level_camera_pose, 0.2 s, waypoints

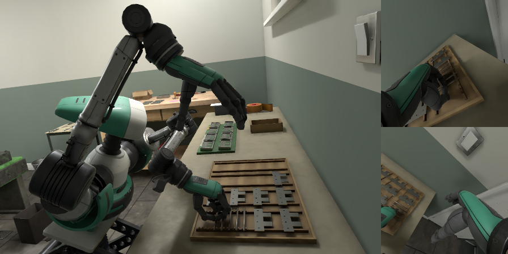R 20 130 520, -1 100 0, 99 1 -17, 96, tips 15 -12 123, 21 106 124, 4 106 125, -13 107 122, -28 104 102. L 18 439 663, 18 98 -4, -96 19 19, 0, tips 18 -38 107, 19 -53 109, 6 -43 74, -10 -40 66, -22 -39 60. Base. Camera 1304, -3 25 97, 99 13 0
R505532380499600500599501483096t500500500i500500500m500500500r500500500l500500500 L505610416518598496404519519000t500500500i500500500m500500500r500500500l500500500 B500500500

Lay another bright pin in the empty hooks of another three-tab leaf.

L504610416518598496404519519000t500499498i501504497m500500498r500500498l501500498
